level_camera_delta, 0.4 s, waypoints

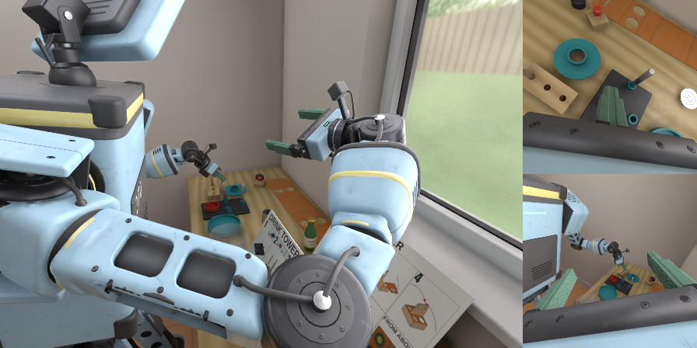R 58 144 582, -68 7 73, 65 -41 65, 110. L -183 501 1115, 52 76 39, 60 0 -80, 0. Base. Camera 641, -1 40 92, 100 1 0

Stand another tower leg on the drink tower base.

R501502500500500500500 L489490495499500501500 B500500500
